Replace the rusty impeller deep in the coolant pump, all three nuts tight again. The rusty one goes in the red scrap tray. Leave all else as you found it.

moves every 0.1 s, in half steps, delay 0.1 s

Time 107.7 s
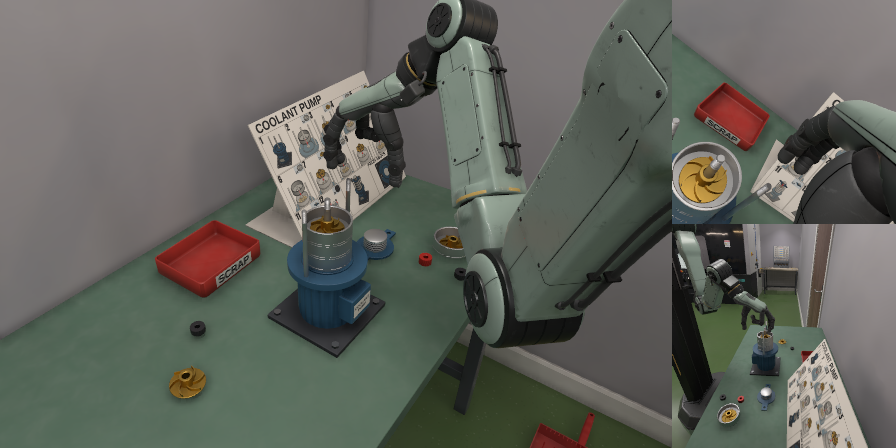C536 R508601422501600500419500559095t519499649i531612650m508613650r487549579e547594339

R449548464
R474570480
R491572492
R499562498
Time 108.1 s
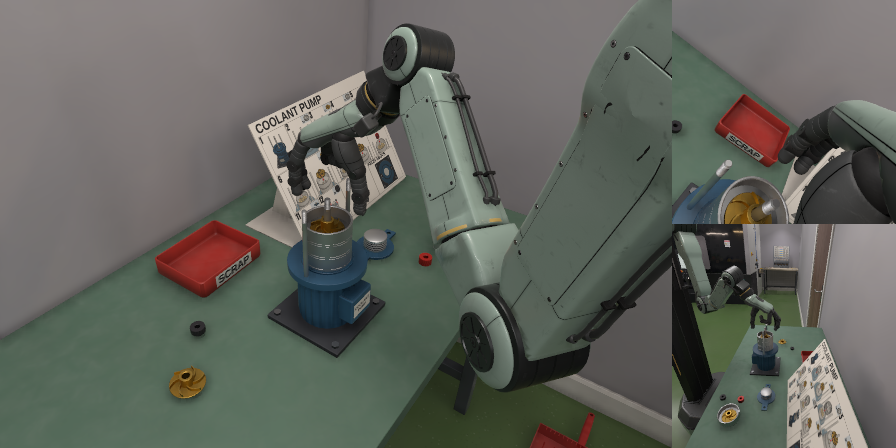C536 R498610415501600500419501559095t519499649i531613650m508613650r487549579e547596331

R501548502
R500530500
R500510500
hold
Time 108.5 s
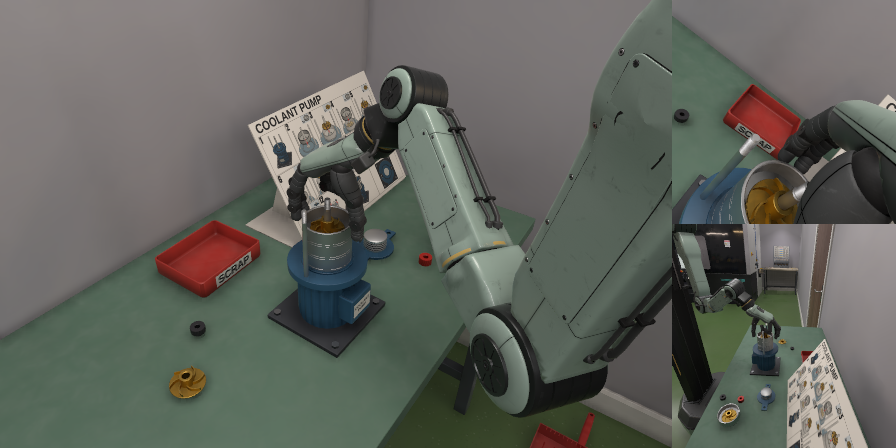C536 R498621415500600500419500559095t519499649i531613650m508613650r487549579e548597326

hold
hold
R500502500t500502500i500497500m500497500
Rt500504500i500496500m500495500
R502502499i500496500
